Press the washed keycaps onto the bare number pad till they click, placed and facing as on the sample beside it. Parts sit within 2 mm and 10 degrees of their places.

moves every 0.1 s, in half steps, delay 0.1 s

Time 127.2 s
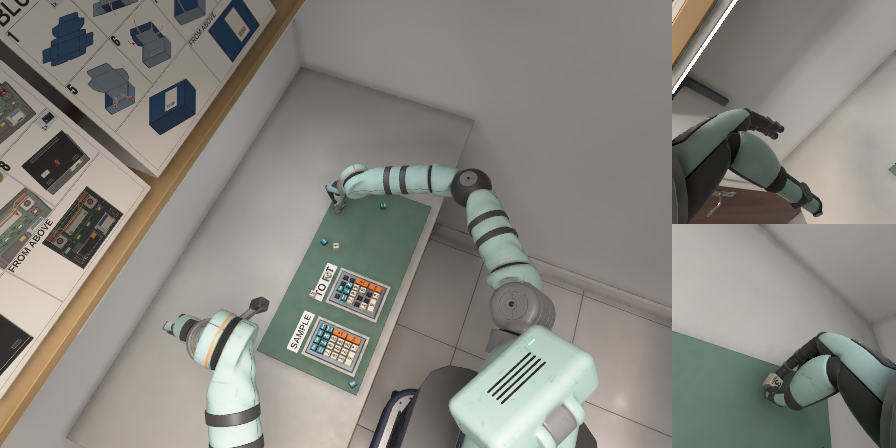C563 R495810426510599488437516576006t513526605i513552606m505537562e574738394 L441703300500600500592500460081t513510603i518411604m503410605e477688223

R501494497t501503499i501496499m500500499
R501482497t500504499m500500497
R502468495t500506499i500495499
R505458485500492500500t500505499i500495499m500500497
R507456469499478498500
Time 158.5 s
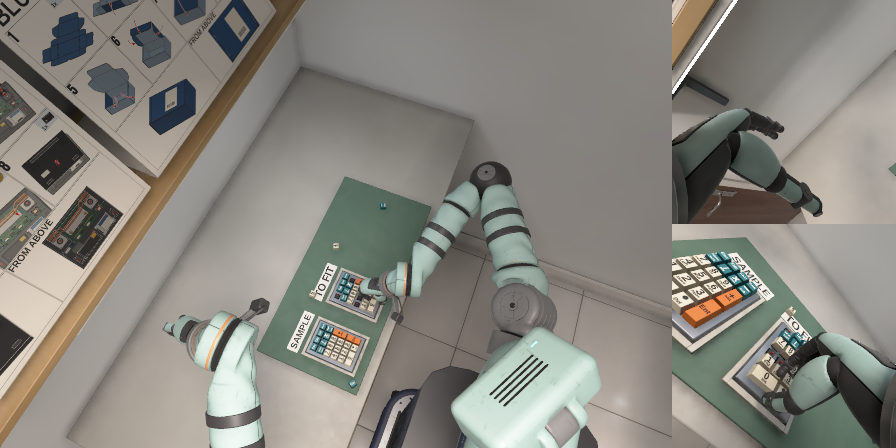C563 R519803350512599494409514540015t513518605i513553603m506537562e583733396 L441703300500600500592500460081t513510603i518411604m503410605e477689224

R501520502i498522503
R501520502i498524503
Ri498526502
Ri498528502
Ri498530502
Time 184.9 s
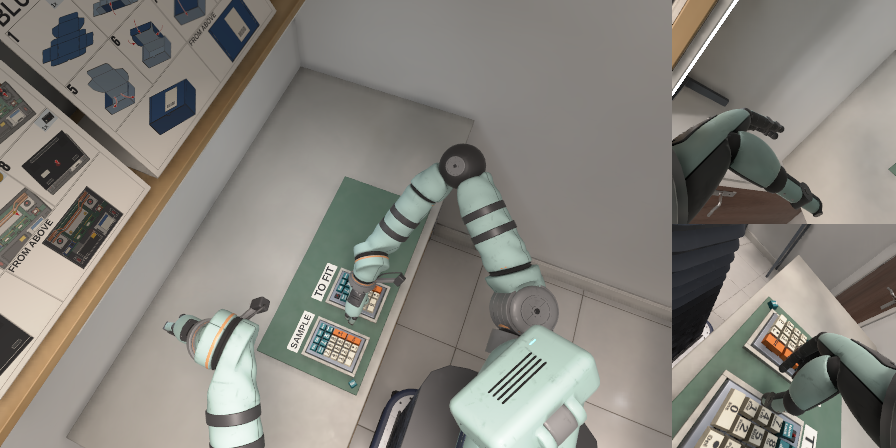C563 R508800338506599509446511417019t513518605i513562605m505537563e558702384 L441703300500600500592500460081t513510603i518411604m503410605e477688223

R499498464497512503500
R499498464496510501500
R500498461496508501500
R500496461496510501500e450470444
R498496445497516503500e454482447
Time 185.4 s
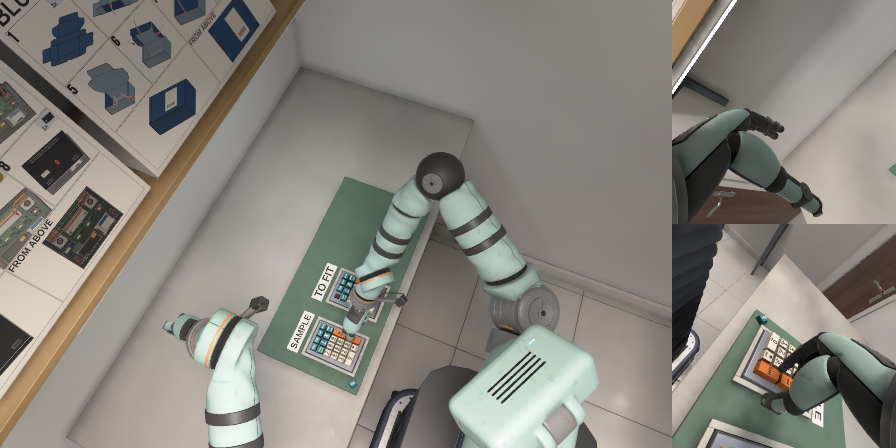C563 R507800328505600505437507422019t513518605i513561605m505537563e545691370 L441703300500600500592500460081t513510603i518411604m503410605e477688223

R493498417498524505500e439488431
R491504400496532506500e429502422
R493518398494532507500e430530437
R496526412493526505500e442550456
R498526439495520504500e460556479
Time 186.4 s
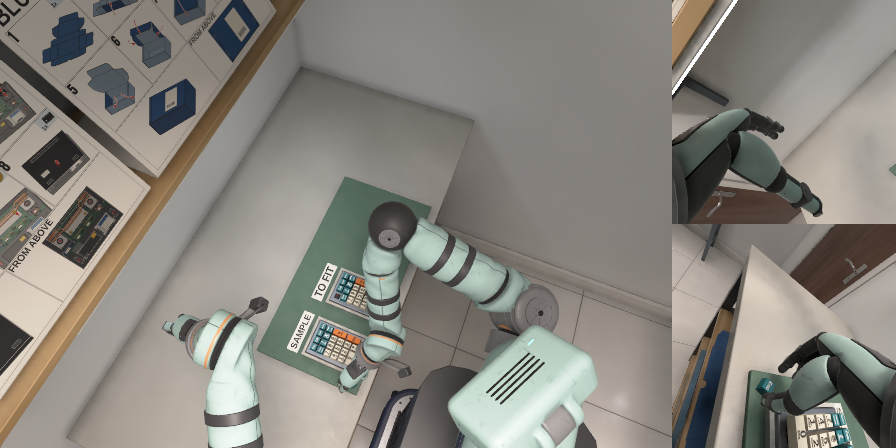C563 R505806299500600500417500444019t513518605i513561605m505537563e524700351 L441703300500600500592500460081t513510603i518411604m503410605e477688223

R499510498t500505500i500495500
R500520500
R503516501t500505500i500495500
R502508499t500505500i500495500
R502502499t500505500i500495500
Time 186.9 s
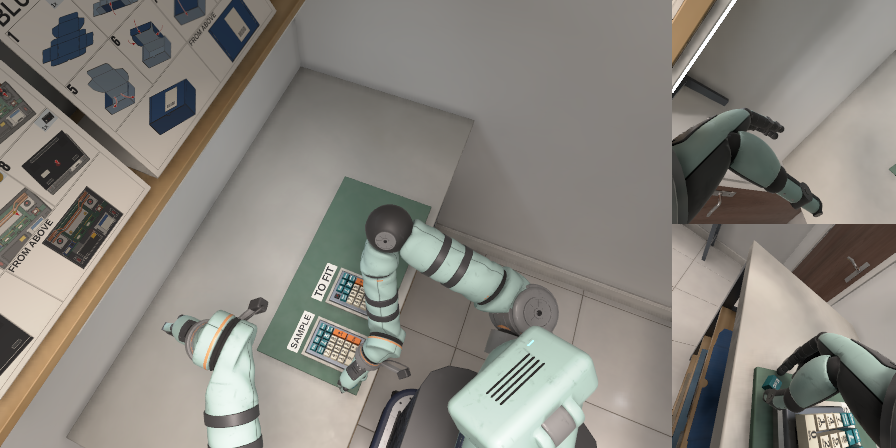C563 R505810299500600500417500444011t513523605i513556606m505537563e523704352 L441703300500600500592500460081t513510603i518411604m503410605e477689223

Rt500505500i500495500
Rt500505500i500494500
Ri500496500
R502496499t500504499i500496499m500500499
R502494499m500500497
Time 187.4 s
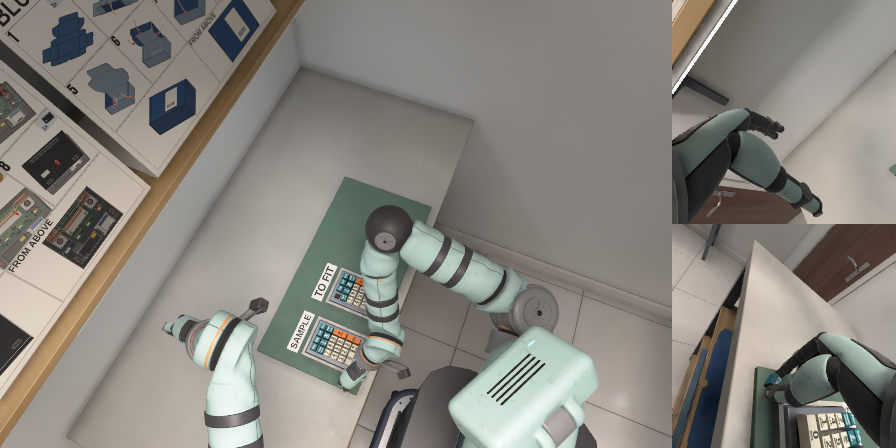C563 R505810299500600500417500444005t513527605i513552606m505537562e523704352 L441703300500600500592500460081t513510603i518411604m503410605e477689223

R502482499
R503470501m500500497
R506462515500498500500
R507460536500496500500
R513466566500492500500e556466556
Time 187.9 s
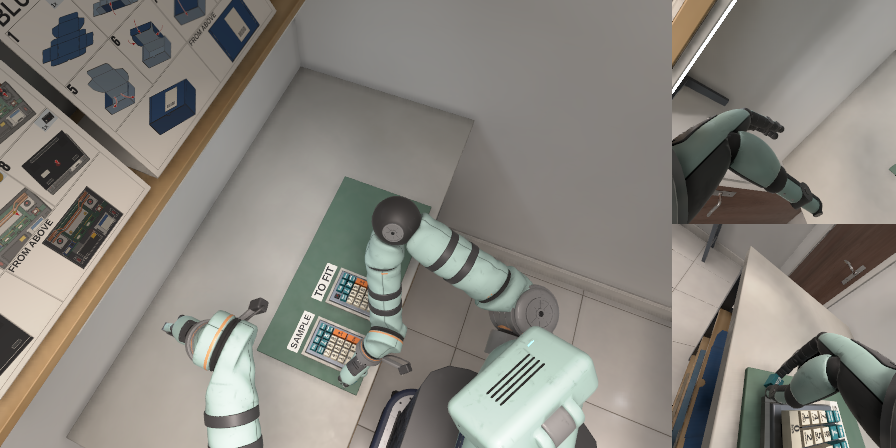C563 R505803303500600500418500443005t513527605i513552606m505537559e529697356 L441703300500600500592500460081t513510603i518411604m503410605e477689223

R515476593500488500500e575476578
R518488607499484498500e589494590
R520496612499484498500
R521498614502484499500
R520498612502484499500
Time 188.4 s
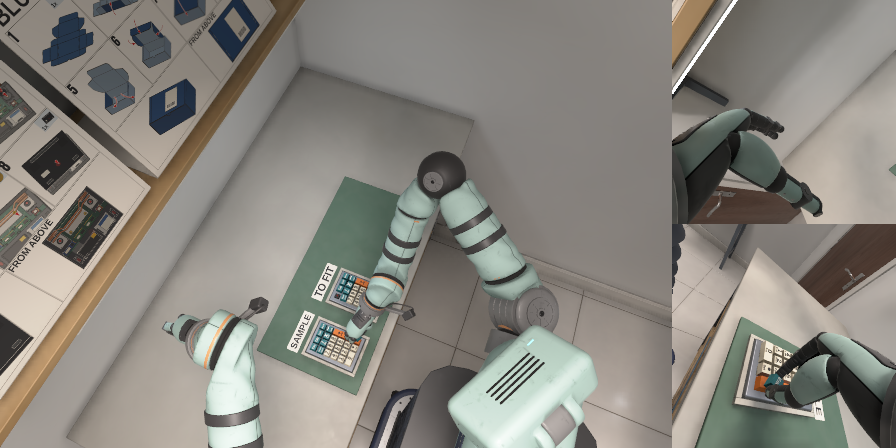C563 R510800332500600499427499432005t513527605i513552606m505537559e554696380 L441703300500600500592500460081t513510603i518411604m503410605e477689223

R517498611502484499500
R517498611502484499500
R519496611500486500500e594552538
R519500611500486500500e581562531
R519518609501486497500e544554519
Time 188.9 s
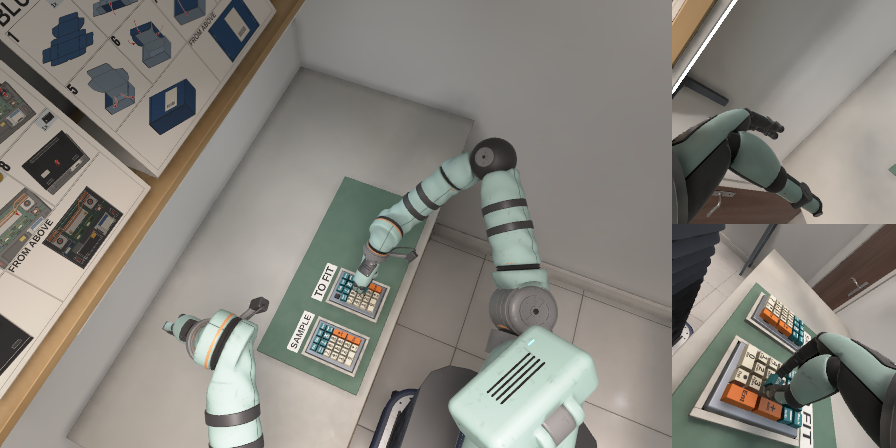C563 R514800364499600500438499422005t513527605i513552606m505537559e582709392 L441703300500600500592500460081t513510603i518411604m503410605e477689223

R517532599501486497500
R512534568502490499500
R507528540503494501500
R503520518501496502500
R501514502
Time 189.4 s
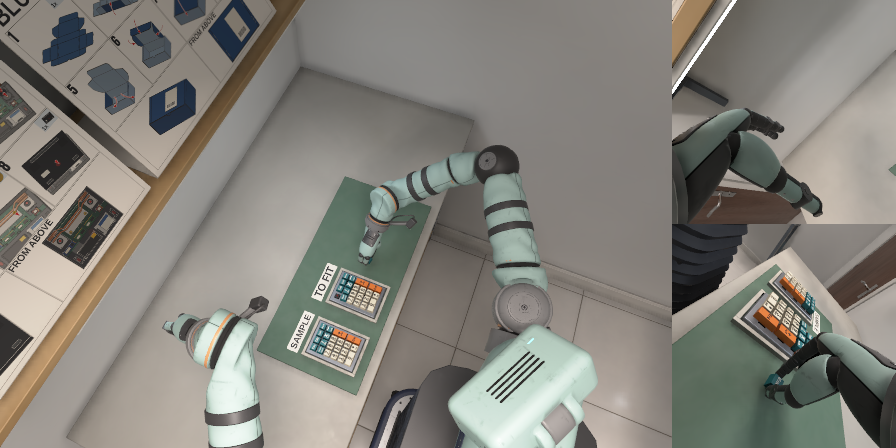C563 R517809382500600499445499417005t513527605i513552606m505537559e582717394 L441703300500600500592500460081t513510603i518411604m503410605e477689223

R500506496502500499500
hold
hold
R501498497t500503499i500497499
Rt500501500i500499500
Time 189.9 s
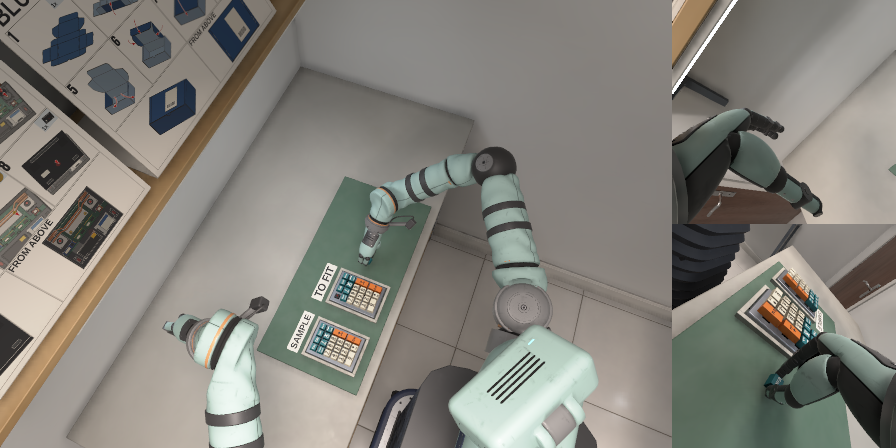C563 R517810382500600500445500417005t513527605i513552606m505537559e582718394 L441703300500600500592500460081t513510603i518411604m503410605e477689223

Rt500499500i500501500
Rt500499500i500502500
Rt500498500i500502500
R501494497t500497500i499503500
R501488497t500495500i499505500m500500501
R501482497t500493500i500508500m500500502
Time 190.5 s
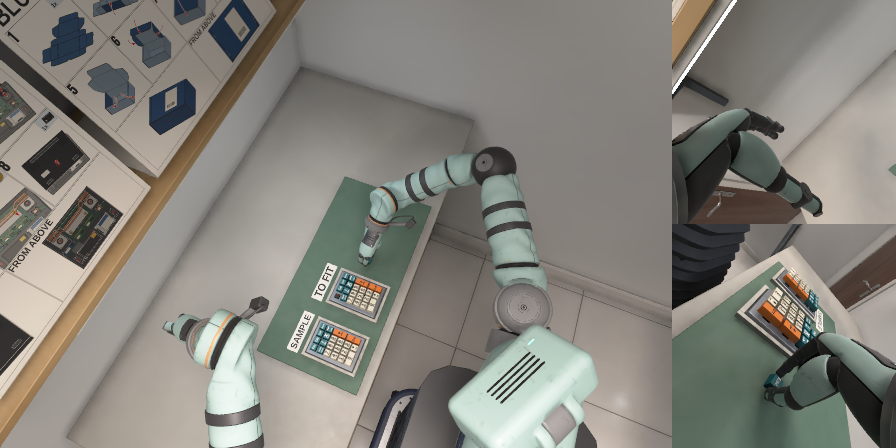C563 R517810382500600500445500417011t512523605i512555606m505537559e582718394 L441703300500600500592500460081t513510603i518411604m503410605e477689223

R501476497i500506499
R501476497m500500502
R501484497i500501500
hold
R501496497m500500501
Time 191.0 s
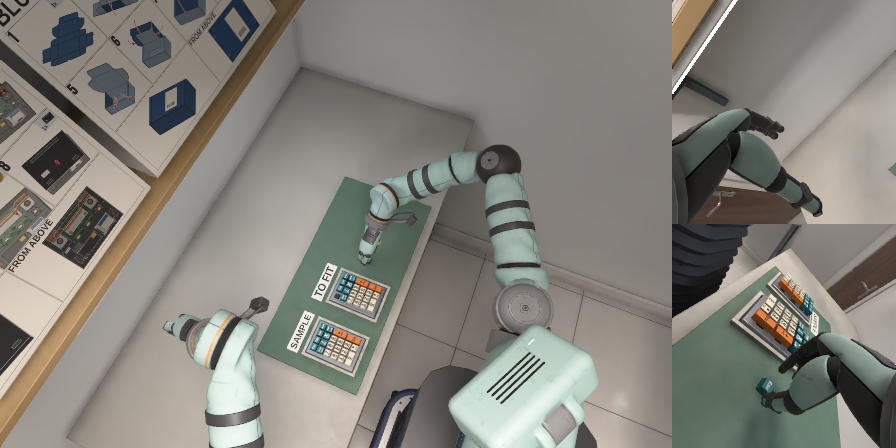C563 R517806382500600500445500417019t512518605i513561606m505537562e583716394 L441703300500600500592500460081t513510603i518411604m503410605e477689223

Ri500499500
R501494497
R500484496504500499500
R500478496507500495500
R500490496512500491500
R500504496515500490500
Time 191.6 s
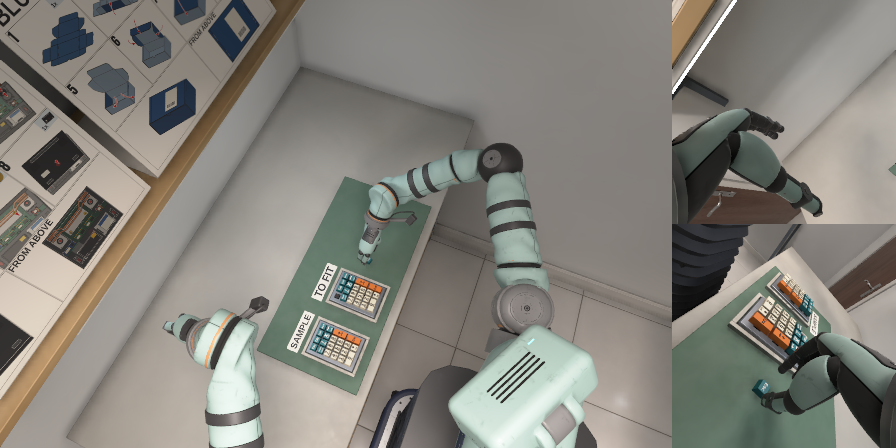C563 R517804382504600505445507417019t512518605i513561606m505537562e583713394 L441703300500600500592500460081t513510603i518411604m503410605e477689223

R498510494513500490500
R499512496510500494500
hold
hold
R503496497
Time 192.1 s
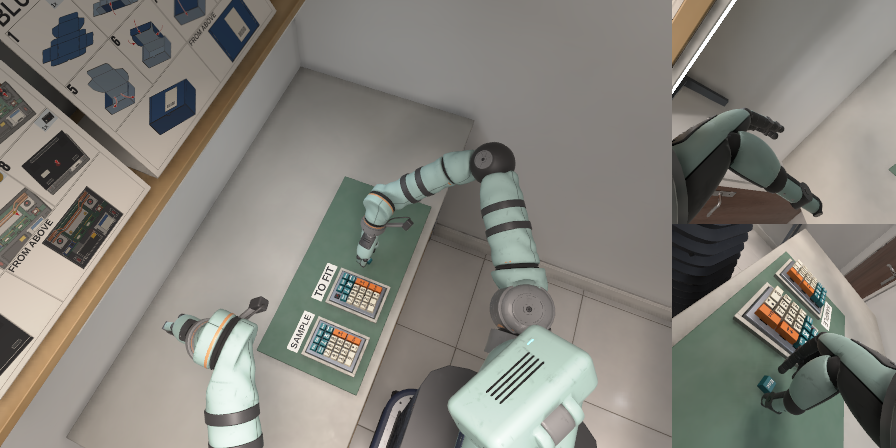C563 R517806382508599513445515418019t512518605i513561606m505537562e579712393 L441703300500600500592500460081t513510603i518411604m503410605e477689223

hold
R501498497t500505500i500496500
R499508496500502500500t500507500i500494500
R499518496500504500500t500507500i500494500
R501516497t500506500i500494500
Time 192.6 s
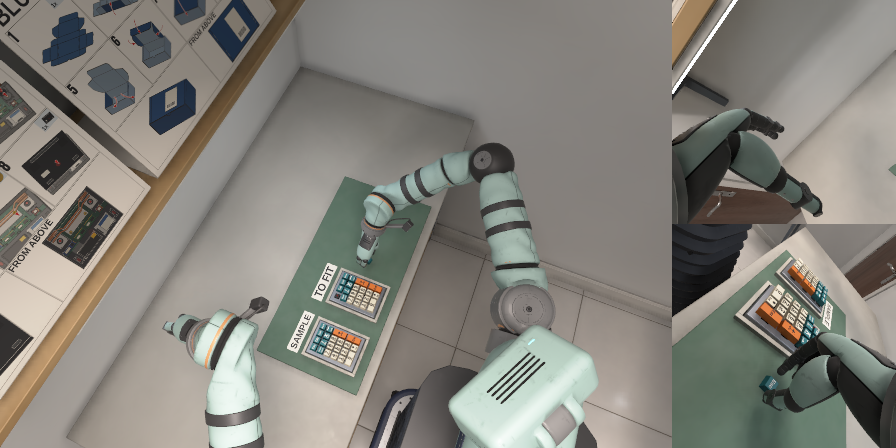C563 R517809382509599513444515418011t512523605i513556606m505537562e578713393 L441703300500600500592500460081t513510603i518411604m503410605e477689223

R501508497t500506500i500494500
R501500497t500506500i500493500
Rt500503499i500496499
Rt501505498i501495498m500500499
Rm500500498
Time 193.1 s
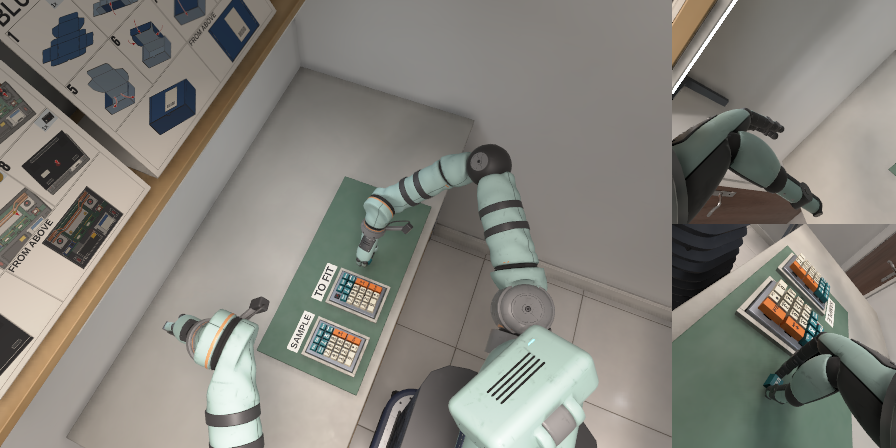C563 R517810382509599513444515419005t512527605i513551606m505537562e578714393 L441703300500600500592500460081t513510603i518411604m503410605e477689223

Rm500500497
R501494497
R501482497
R500468494
R491460482502498499500
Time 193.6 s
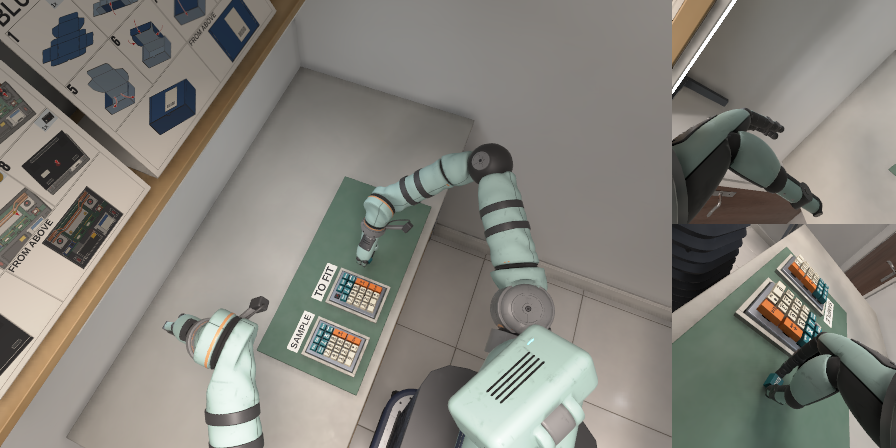C563 R517807381509599513444515419005t513527605i513552605m505537559e579712393 L441703300500600500592500460081t513510603i518411604m503410605e477689223

R476458466503494497500e487482494
R455462438505488496500
R436472418507484495500
R428484408509482495500
R431494411509482496500
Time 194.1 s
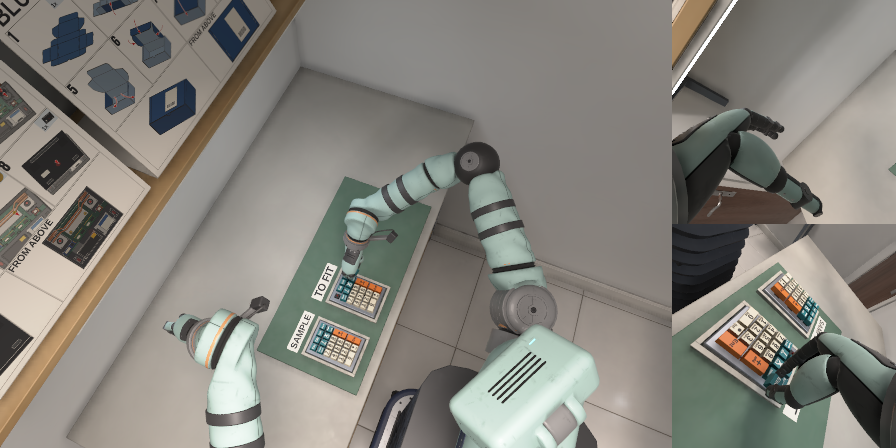C563 R503799365511597520455522414005t513527605i513552605m505537559e564707388 L441703300500600500592500460081t513510603i518411604m503410605e477689223

R450506432506486498500
R472514455504492499500
R489510478
hold
hold
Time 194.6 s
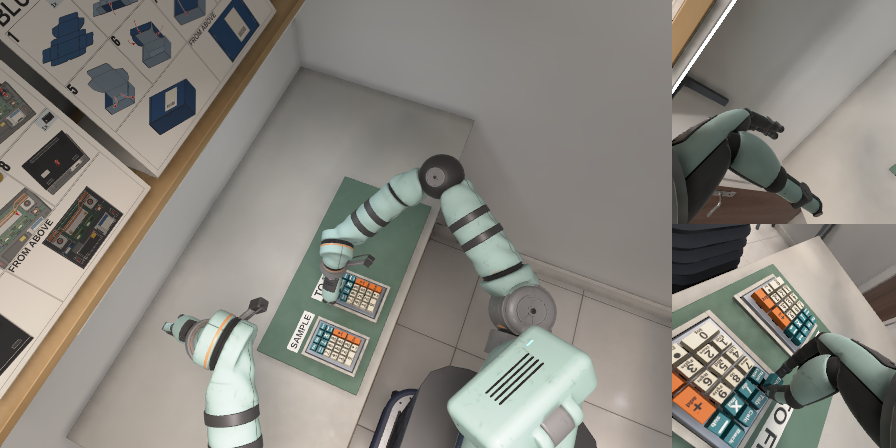C563 R495802354511596524462526412005t513527605i513552605m505537559e551708383 L441703300500600500592500460081t513510603i518411604m503410605e477689223

hold
R503504501496500506500t500503499i500497499m500500499
R503510503492498512500t500501500i500499500
R505508502t500499500i500501500m500500501
R504504500499500503500t500499500i500501500m500500501
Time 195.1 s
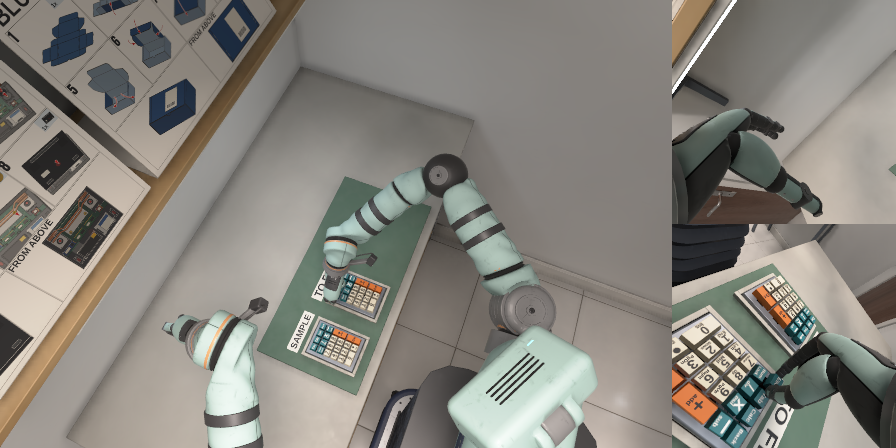C563 R495804355505598520461521410006t513526605i513552606m505537559e554711385 L441703300500600500592500460081t513510603i518411604m503410605e477689223

Rt500498500i500502500
R501496497t500497500i500503500
R502488499496500500500t500493500i500506500
R504478505494500500500t500492500i500507500m500500501
R506482515494500500500t501495500
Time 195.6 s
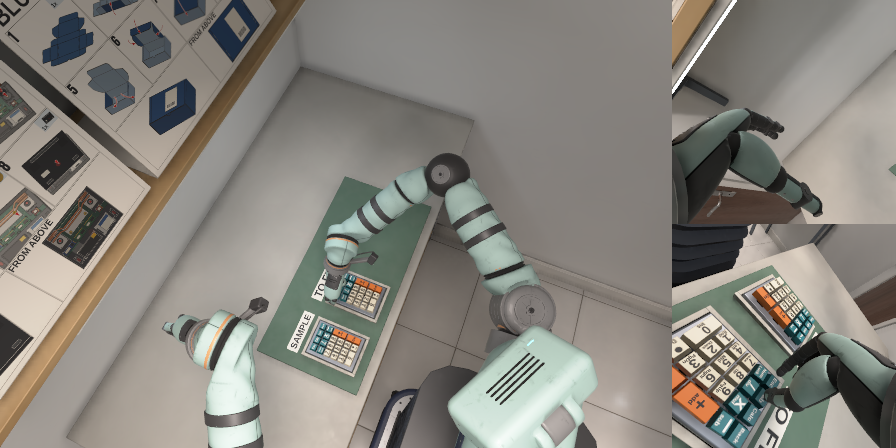C563 R496802356505598518461518410015t512520605i513558606m505537560e556711386 L441703300500600500592500460081t513510603i518411604m503410605e477689223

R509490522495500498500m500500502
R508496521497500499500t500499500
R505498513498500501500
hold
hold
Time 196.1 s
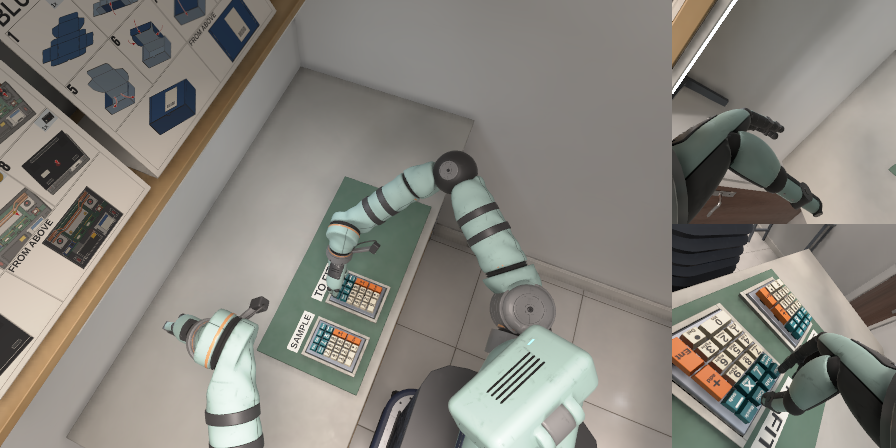C563 R497802360506599514461515409019t513518605i513561606m505537562e559713388 L441703300500600500592500460081t513510603i518411604m503410605e477689223

hold
R502504499m500500501
R502512499
R501514497
R502518499
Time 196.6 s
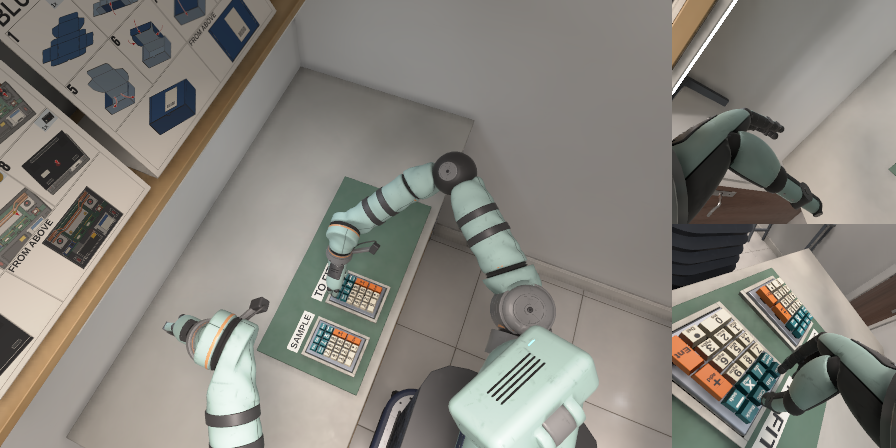C563 R497803360505599514461515409017t513518605i513558605m505537562e559713388 L441703300500600500592500460081t513510603i518411604m503410605e477689223

R503520503
R503520503i499505501
Ri499506502
R505518507i499508502
Ri499510503
Ri499511503
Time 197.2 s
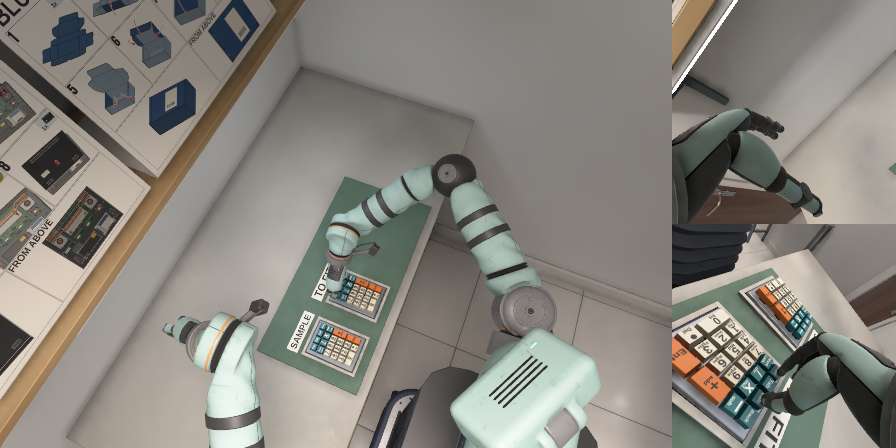C563 R496803359505599513461514409016t513518605i513555604m505537563e559714388 L441703299500600500592500460081t513510603i518411604m503410605e477689224

R505516507t500498500i499514502
R505500507t500493500i499521501
R504482505503502497500t500488500i499529499
R504464499500504500500t500487500i500531497
R510454494499508503500i500511499
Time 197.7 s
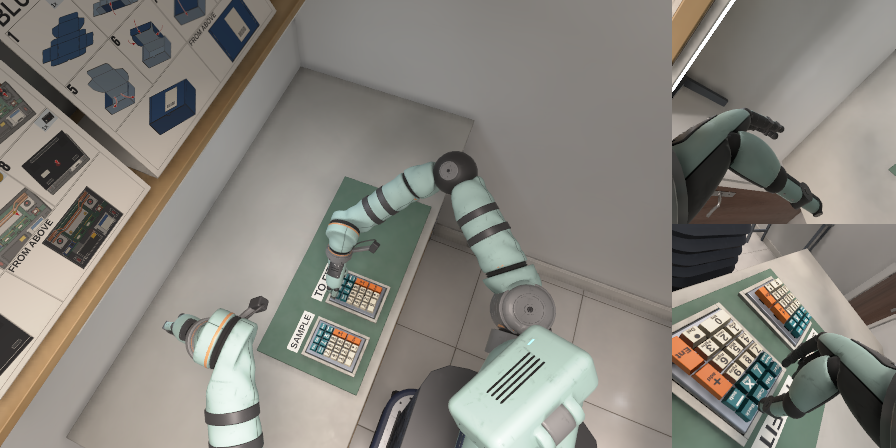C563 R497800361506599513459514410040t513508605i512583604m505537563e561712389 L440704301500600499592500460081t513510603i518411604m503410605e477689224

R524452489497516503500i500495501
R535452484493520503500i500489502
R544452481491522504500
R554456479490524506500
R559456475490524506500
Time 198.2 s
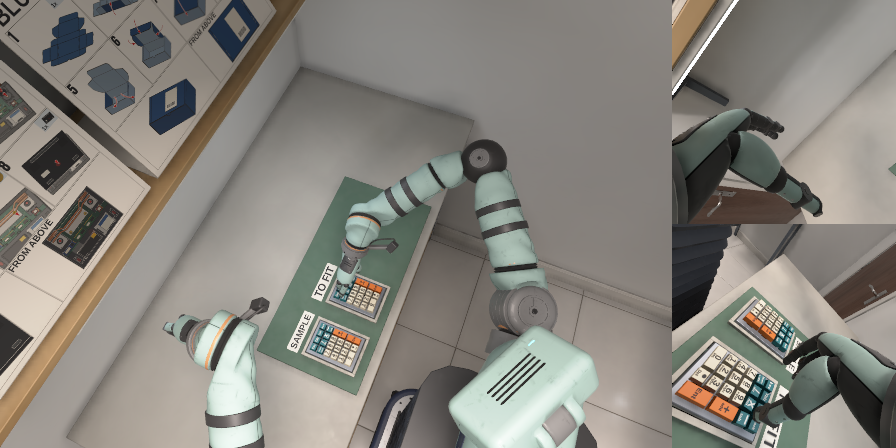C563 R507787356503600506442506419042t513503605i512576605m505537563e577705391 L441703300500600500592500460081t513510603i518411604m503410605e477689223

R562454472491524505500i500499500
R549442477493518505500
R532434483496510501500
R515456490
R505484496
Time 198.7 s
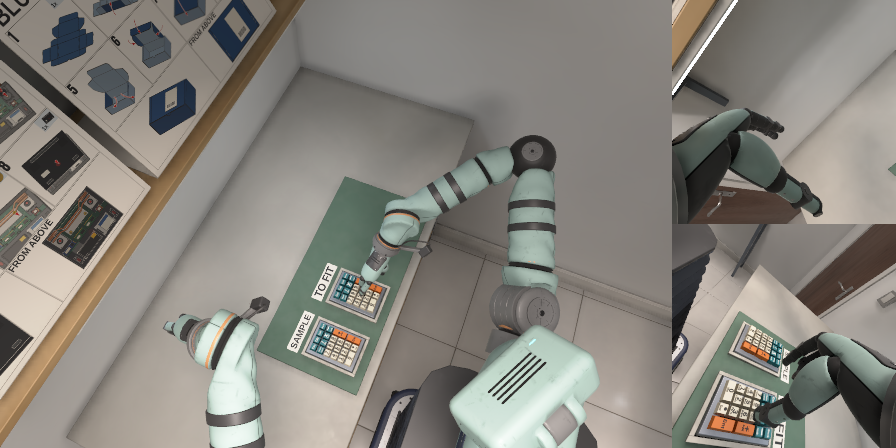C563 R518773351500600501431500428041t513503605i513576605m505537563e597703390 L441703300500600500592500460081t513510603i518411604m503410605e477689223

hold
hold
hold
hold
hold
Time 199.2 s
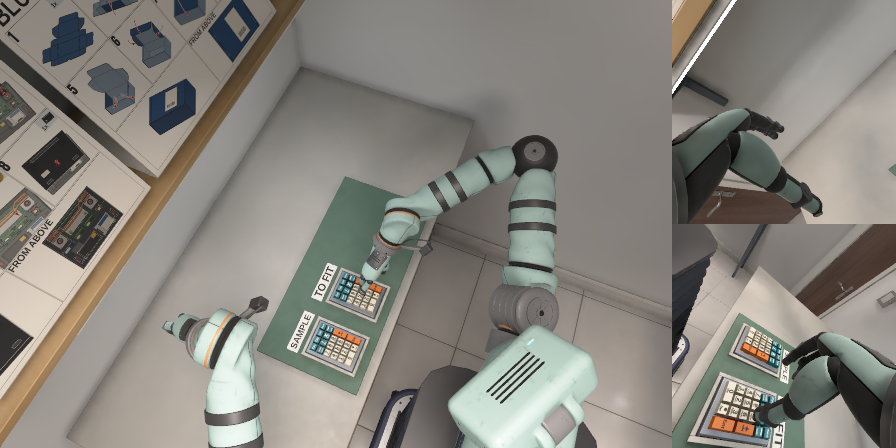C563 R518773352500600500431500427041t513503605i513576605m505537563e597703390 L441703300500600500592500460081t513510603i518411604m503410605e477689223

hold
hold
hold
hold
hold
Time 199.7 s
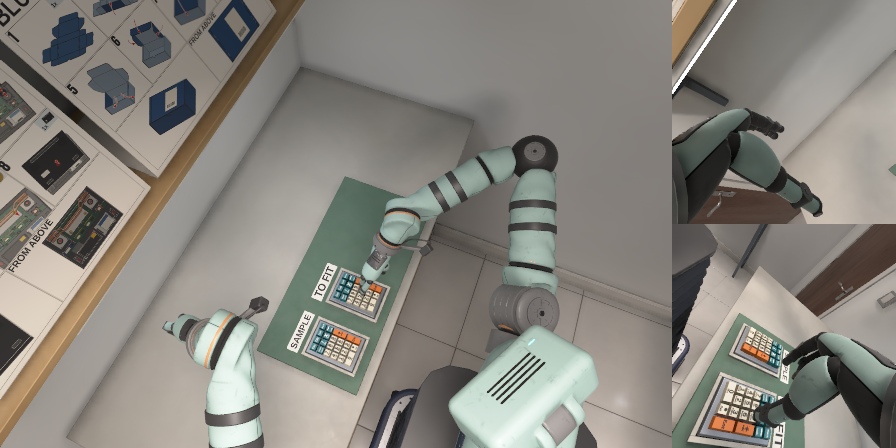C563 R518773352500600500431500427041t513503605i513576605m505537563e597703390 L441703300500600500592500460081t513510603i518411604m503410605e477689223

hold
hold
hold
hold
hold
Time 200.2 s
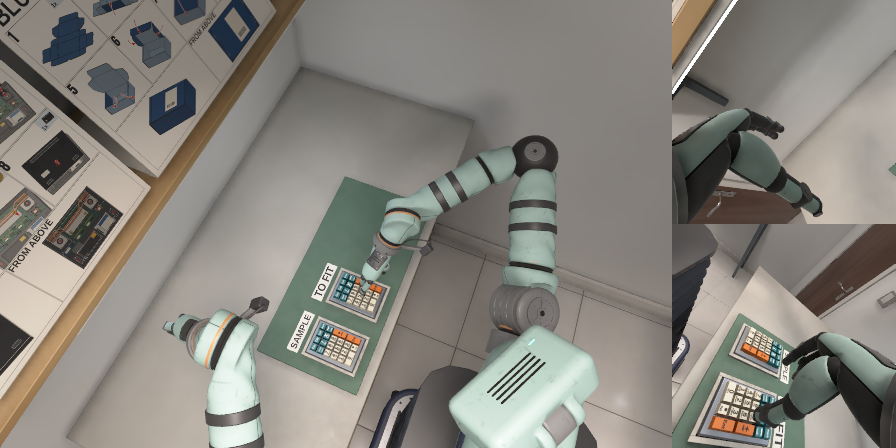C563 R518773352500600500431500427041t513503605i513576605m505537563e597703390 L441703300500600500592500460081t513510603i518411604m503410605e477689223

done
